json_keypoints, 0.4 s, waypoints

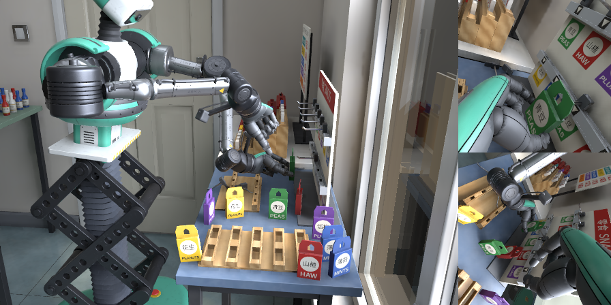R 511 -198 237, 49 4 -87, -10 99 -1, 5, tips 15 32 125, 15 61 126, 7 43 74, -10 40 66, -21 39 60. L 579 47 85, 92 0 -39, 0 -100 0, 30, tips 14 -16 124, 15 -77 126, 7 -45 63, -10 -43 56, -22 -42 50. Base. Camera 528 -1213 583, -11 94 -33, 99 11 0
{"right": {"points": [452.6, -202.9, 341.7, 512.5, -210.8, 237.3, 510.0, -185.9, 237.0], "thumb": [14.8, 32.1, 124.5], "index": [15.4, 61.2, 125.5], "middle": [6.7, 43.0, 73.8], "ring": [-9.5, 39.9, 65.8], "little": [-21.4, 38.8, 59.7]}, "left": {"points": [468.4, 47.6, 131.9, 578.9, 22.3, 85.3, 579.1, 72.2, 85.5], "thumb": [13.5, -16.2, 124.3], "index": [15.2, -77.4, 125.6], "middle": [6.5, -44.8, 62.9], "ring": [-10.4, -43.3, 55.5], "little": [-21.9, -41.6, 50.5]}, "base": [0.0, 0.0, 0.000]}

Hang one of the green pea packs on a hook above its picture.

{"right": {"points": [452.6, -203.1, 341.8, 512.4, -211.0, 237.4, 509.9, -185.9, 237.1], "thumb": [14.9, 32.6, 124.6], "index": [15.3, 61.2, 125.6], "middle": [6.6, 43.1, 73.9], "ring": [-9.6, 39.9, 65.8], "little": [-21.2, 38.7, 59.8]}, "left": {"points": [472.0, 49.4, 130.9, 582.7, 31.4, 84.9, 583.0, 66.0, 85.1], "thumb": [14.7, -31.0, 122.2], "index": [16.1, -63.1, 123.5], "ring": [-10.7, -43.6, 55.3], "little": [-21.5, -41.5, 50.5]}, "base": [0.0, 0.1, 0.000]}
